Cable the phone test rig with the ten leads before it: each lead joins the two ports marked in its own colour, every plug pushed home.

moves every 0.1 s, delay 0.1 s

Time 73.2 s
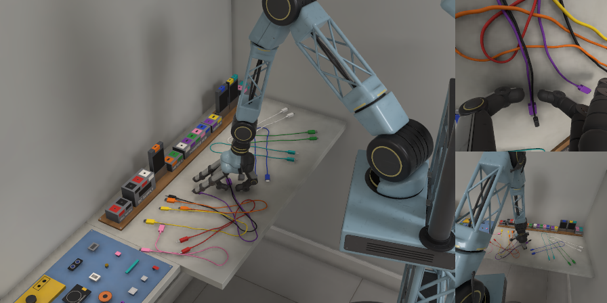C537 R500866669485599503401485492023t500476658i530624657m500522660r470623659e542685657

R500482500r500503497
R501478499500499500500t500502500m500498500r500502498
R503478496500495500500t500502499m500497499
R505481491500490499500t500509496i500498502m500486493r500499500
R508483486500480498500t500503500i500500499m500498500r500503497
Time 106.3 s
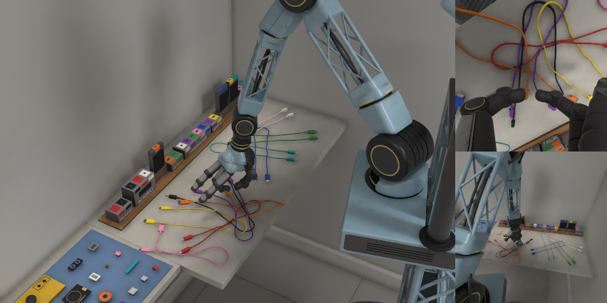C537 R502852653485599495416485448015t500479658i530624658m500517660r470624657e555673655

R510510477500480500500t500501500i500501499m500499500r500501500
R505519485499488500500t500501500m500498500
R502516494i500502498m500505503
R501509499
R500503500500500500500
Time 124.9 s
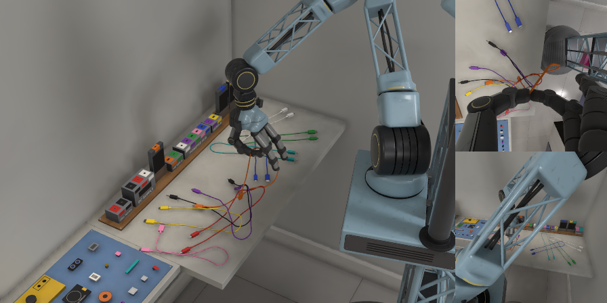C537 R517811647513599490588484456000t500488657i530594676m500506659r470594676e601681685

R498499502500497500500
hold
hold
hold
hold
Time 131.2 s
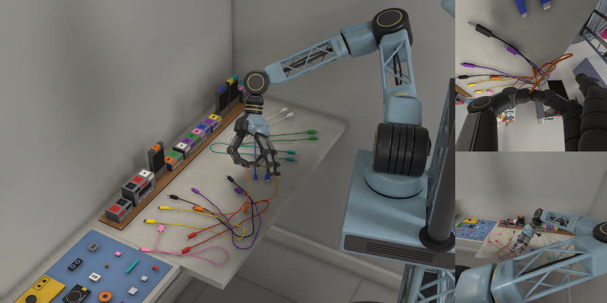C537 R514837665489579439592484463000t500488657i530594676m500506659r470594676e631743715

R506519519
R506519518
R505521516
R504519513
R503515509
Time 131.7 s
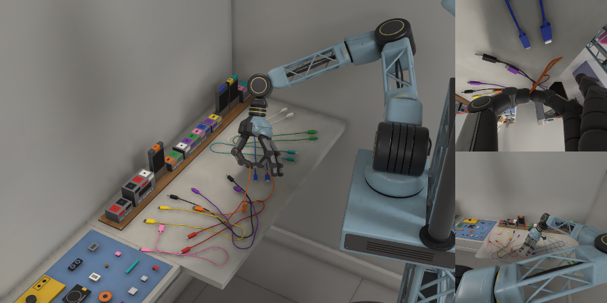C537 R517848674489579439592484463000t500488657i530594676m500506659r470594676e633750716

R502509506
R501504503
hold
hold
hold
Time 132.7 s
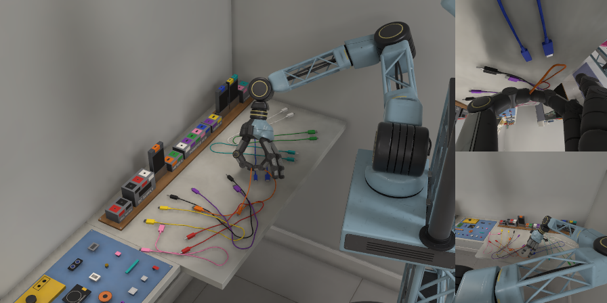C537 R518851676489579440591484463000t500488657i530594676m500506659r470594676e633751716

R509507497507499497500
R512509496513497495500
R512509494519496492500
R512509493522496490500e462445492
R512509492524496490500e453444488
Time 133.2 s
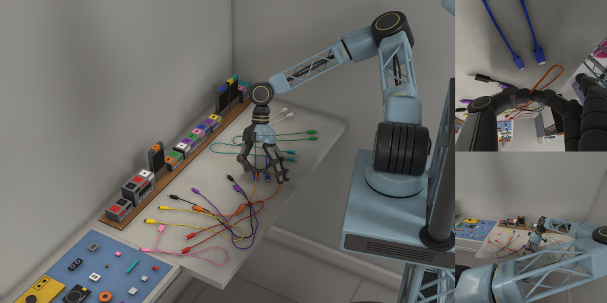C537 R523856675498590457592484463000t500488657i530594676m500506659r470594676e624733714

R512509492523496491500e451450486
R512507493519497492500e458461487
R511507494514498494500e466475489
R509506496508499496500e480487494
R506504497e491495498
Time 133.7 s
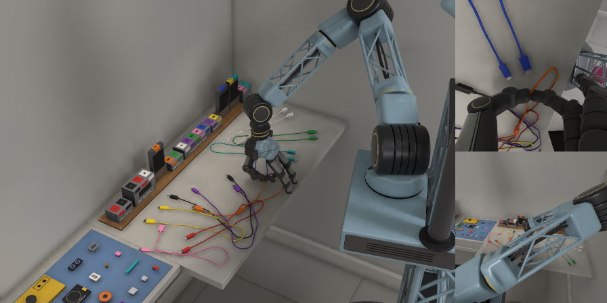C537 R530861672512599489591485463000t500488657i530594676m500506659r470594676e605716708

hold
hold
hold
hold
hold
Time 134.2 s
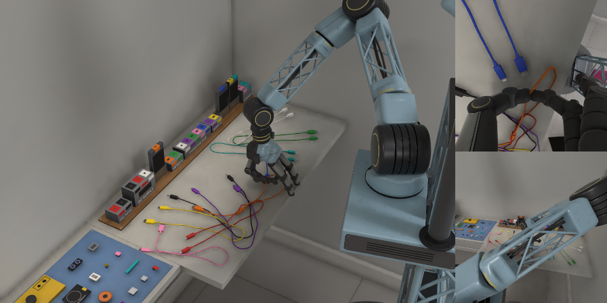C537 R531861672513599491591484463000t500488657i530594676m500506659r470594676e604716708

hold
hold
R503499497
R507498493500501500500
R511496487500505500500
R513495482500509500500
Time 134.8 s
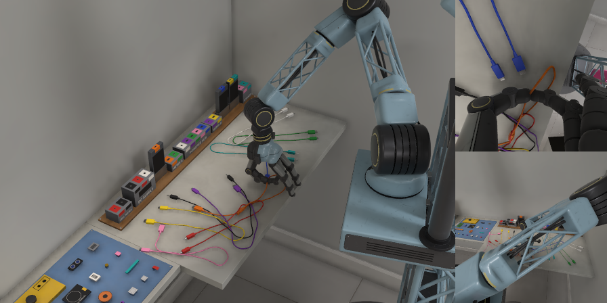C537 R532861670513599490591484462000t500488657i530594676m500506659r470594676e605715708

R513494479500514500500e507489495
R512493479500518500500e508489495
R511492478500521500500e508488495
R510492478500523500500
R509492478499524500500
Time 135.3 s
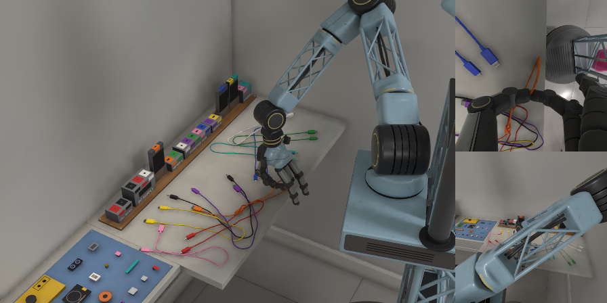C537 R539857659510599488575485436000t500488657i530594676m500506659r470594676e608707704

R508491478499525500500
R507490478499524501500e505485492
R506489477500523501500e504485492
R505489478500521500500e501484491
R504488478499519500500
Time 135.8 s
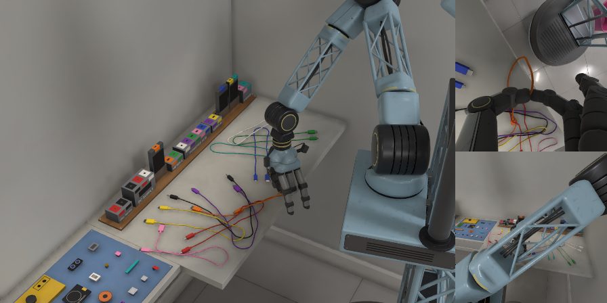C537 R543852647503599485541485410000t500488657i530594676m500506659r470594676e609699699

R502485480499514500500
R502482484499510500500
R503479488
R503477492500502500500e513483488
R504477496
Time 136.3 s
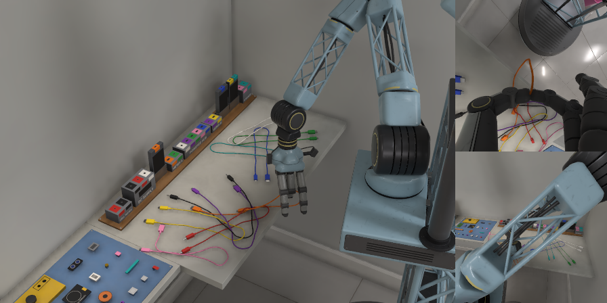C537 R544843639500599484522485404000t500488657i530594676m500506659r470594676e612688692

R503480499499500499500
R502485500
R501490501
hold
hold
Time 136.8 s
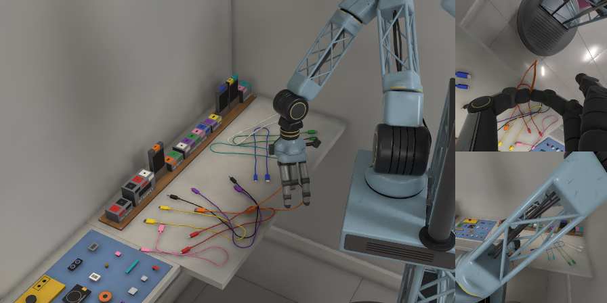C537 R545834638501599484522484404000t500488657i530594676m500506659r470594676e618684689

hold
hold
hold
hold
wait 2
R501503502
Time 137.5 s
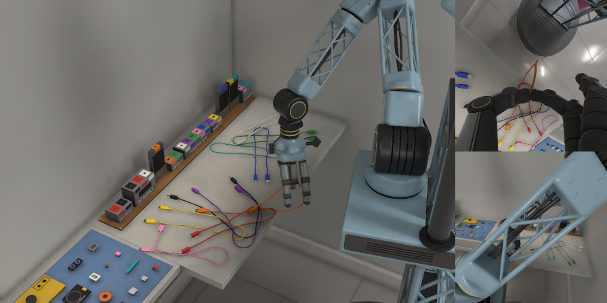C537 R545834639501599484522484404000t500488657i530594676m500506659r470594676e618684689

R501508505500498501500
R501514512500493501500
R500518518501488500500
R499520521501482499500e499526520
R499520521500478500500e500528519
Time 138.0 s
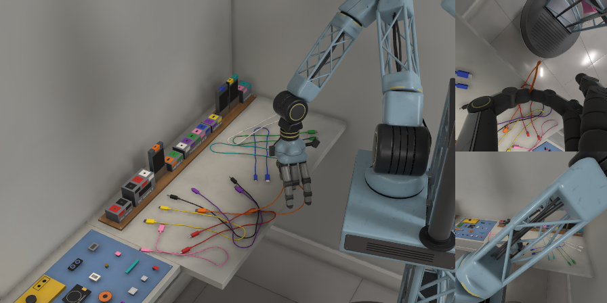C537 R546841644502599484534484407000t500488657i530594676m500506659r470594676e617692695

R500519522500475500500e499526517
R500518522501473500500e497523514
R499518522501473500500e495522512
R499518522501475500500e494519510
R498518522501478500500e494519510
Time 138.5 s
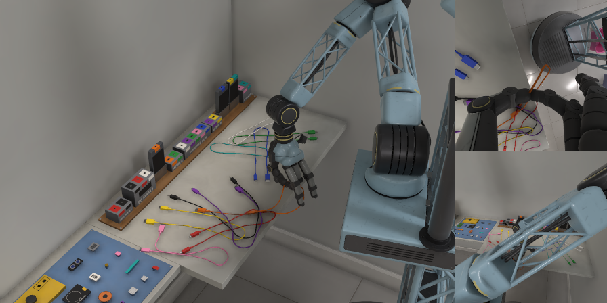C537 R545851656509599486572484433000t500488657i530594676m500506659r470594676e617705703

R498519522501482499500e495519510
R497518522501488500500
R497518522501494500500
R497518520
R496517517
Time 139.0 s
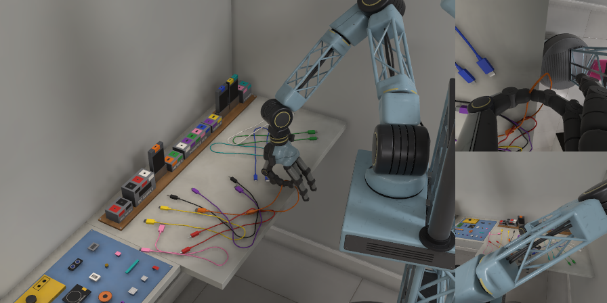C537 R544860666512599489586484452000t500488657i530594676m500506659r470594676e615713707

R496513512e499513506
R497508507i500501500r500501500e499510504
R499504503t500505496i500508496m500490493r500508496
Rt500495500i500517491m500505498r500520489
R500500500t500488501i500526484m500516501r500520488
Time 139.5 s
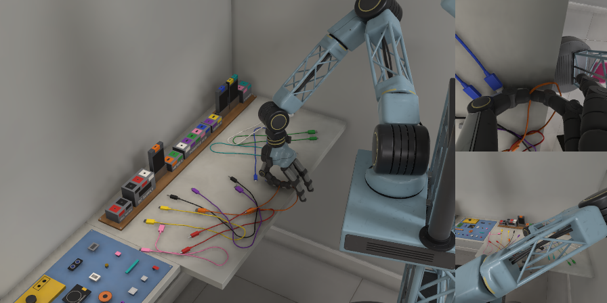C537 R543866672512599489586484452000t500488657i530599674m500506659r470599674e614718709

Rt500487501i500519487m500517501r500516489
Rt500489501i500513489m500514501r500514489
Rt500495500i500505496m500505500
Rt500497501i500503497
R500499500i500505496
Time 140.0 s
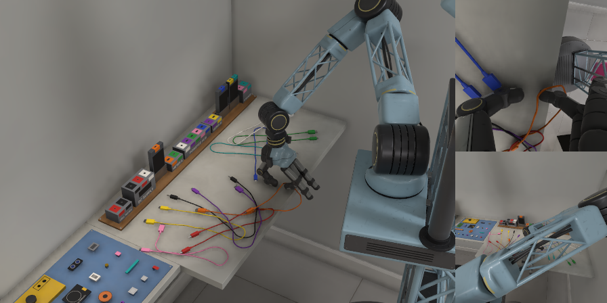C537 R543866672512599490586484452026t500475657i530621660m500524660r470624658e614718709

R500494500t500499501i500503497
R500488499
R500481499t500501500
R500478500t500502500
R500485500
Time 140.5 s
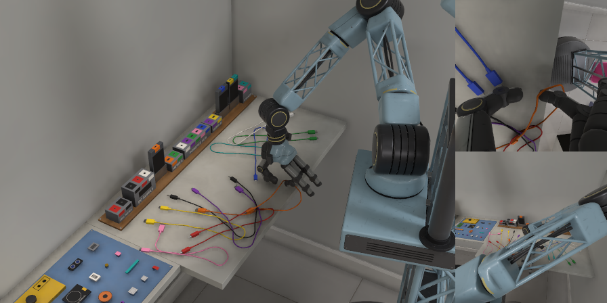C537 R543860672512599490586485452026t500474658i530624657m500523660r470625657e616712706

R500494500m500499501
hold
hold
hold
hold
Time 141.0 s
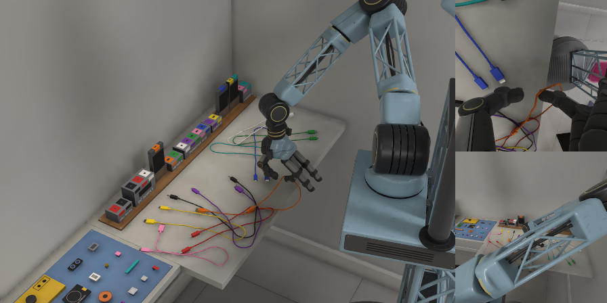C537 R543858672512599490586485452024t500475658i530624657m500522661r470625657e617711706

hold
R502503500501500502500t500497500m500504500e506502501
R504506499503500505500t500499500m500502500e510501500
R505507497504500507500t500495500m500505500
R505506496505500508500t500499499m500501499
R506505496504500508500t500496499m500504499
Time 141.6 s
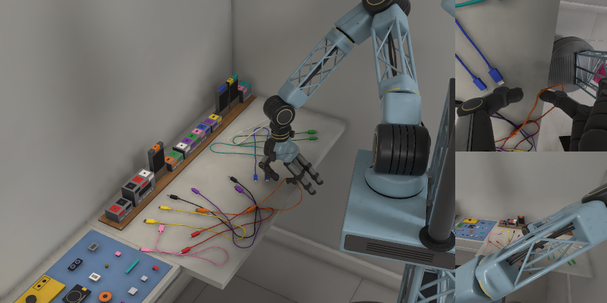C537 R544860671505600494587493451031t500472658i530624657m500526661r470625657e620710706

R506503496503500507500t500494500m500506500
R504501497502500504500t500493500m500508500
Rm500507500
Rm500505500
Rt500498500m500503500
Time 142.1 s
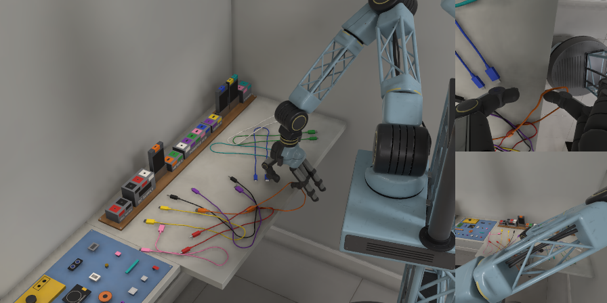C537 R546861670497600498587502451045t500466658i530624657m500534660r470625657e624710705

hold
hold
hold
R499499500499500498500t500503500m500496500
R498499499497500495500m500494500
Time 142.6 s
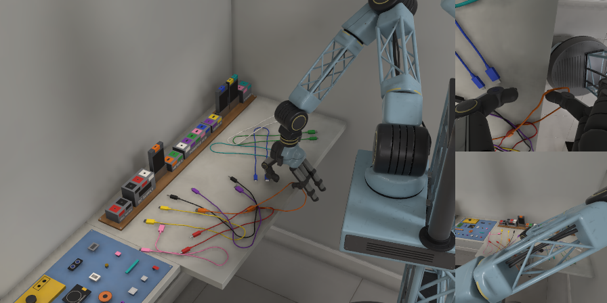C537 R546861670498600497587501451047t500465658i530624657m500535660r470625657e623710705

R497499499496500493500t500504500
R497499497495500492500t500506500m500494500
R497498497496500492500m500495500
R498498497496499493500t500506500m500494500
R498498497t500507500m500492500
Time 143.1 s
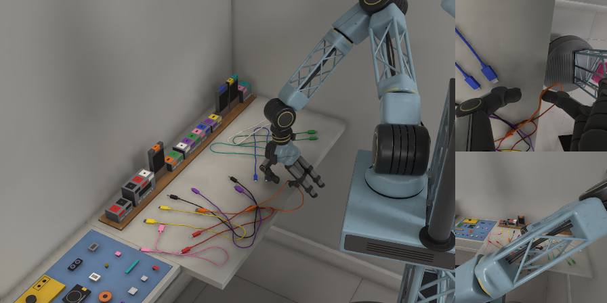C537 R545860669511599490586486452032t500472658i530624657m500526660r470625657e616711706

R499499498t500509500m500495500
Rt500503500m500495500
R499500499t500501500m500495500
Rt500502500m500495500
Rt500503500m500495500
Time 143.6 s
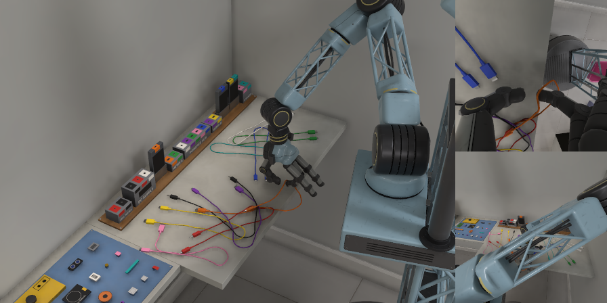C537 R544860668512599489586484452017t500478658i530624657m500518660r470625657e615711706

Rt500504500m500495500
Rt500504500m500495500
Rt500504500m500495500
Rt500505499m500495500
Rt500505499m500495500
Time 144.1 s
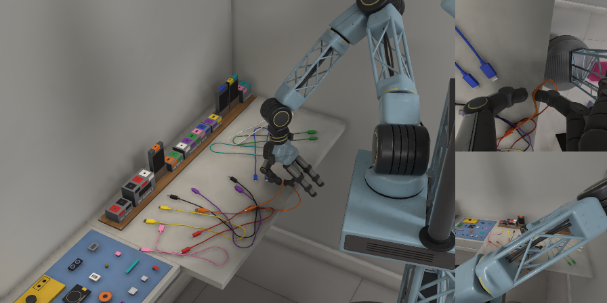C537 R544860668512599489586484452005t500483658i530624657m500511660r470625657e615711706

Rt500505499m500495500
Rt500504500m500495500
Rt500504500m500495500
Rt500505500
Rt500505499
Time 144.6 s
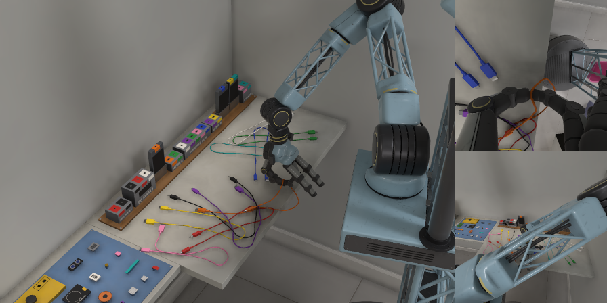C537 R544860668512599489586484452000t500488659i530624657m500506662r470625657e615711706

Rt500505499
Rt500506499
R501499499
R502497496t500502498m500496497
R502495492500501500500t500505495i500497503m500488492r500497503
R503492485500503499500t500510493i500493506m500481488r500493506
R503489480500506499500t500513491i500493506m500477485
